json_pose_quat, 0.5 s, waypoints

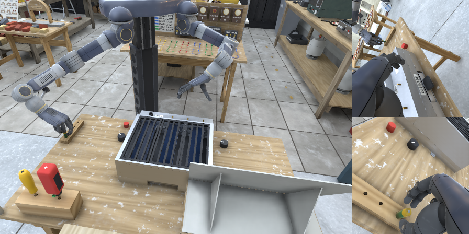R 318 -629 56, 0 0 -100, 63 78 0, 28, tips 15 25 124, 23 68 126, 6 68 125, -10 40 66, -22 39 60. L 515 -23 159, 26 -22 -94, 65 76 0, 96, tips 15 31 112, 21 -124 112, 4 -125 114, -12 -125 109, -29 -120 89. Base. Camera 1248 -620 761, -66 44 -61, 53 85 4
{"right": {"position": [0.318, -0.629, 0.056], "rotation": [0.002, -0.332, -0.943, 0.000], "gripper": 0.028, "thumb": [0.015, 0.025, 0.124], "index": [0.023, 0.068, 0.126], "middle": [0.006, 0.068, 0.125], "ring": [-0.010, 0.040, 0.066], "little": [-0.022, 0.039, 0.060]}, "left": {"position": [0.515, -0.023, 0.159], "rotation": [0.162, 0.342, 0.924, -0.060], "gripper": 0.096, "thumb": [0.015, 0.031, 0.112], "index": [0.021, -0.124, 0.112], "middle": [0.004, -0.125, 0.114], "ring": [-0.012, -0.125, 0.109], "little": [-0.029, -0.120, 0.089]}, "base": [0.000, 0.000, 0.000]}

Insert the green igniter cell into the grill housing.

{"right": {"position": [0.317, -0.629, 0.057], "rotation": [0.001, -0.333, -0.943, 0.001], "gripper": 0.018, "thumb": [0.015, 0.030, 0.125], "index": [0.023, 0.062, 0.126], "middle": [0.006, 0.064, 0.125], "little": [-0.021, 0.039, 0.060]}, "left": {"position": [0.514, -0.022, 0.159], "thumb": [0.014, 0.031, 0.112], "ring": [-0.012, -0.125, 0.110]}}
